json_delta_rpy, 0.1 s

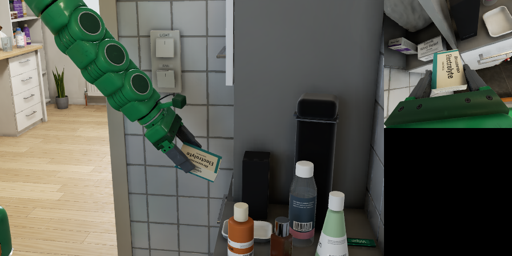R 551 336 100, 61 18 -77, -3 -97 -25, 72. Camera 735 -680 487, -17 94 -29, 99 17 -2

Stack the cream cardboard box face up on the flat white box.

{"arm": {"position": {"x": 1.5, "y": 10.4, "z": -1.1}, "rotation": {"roll": -1.9, "pitch": -2.4, "yaw": 2.9}, "grip": 0.66}}
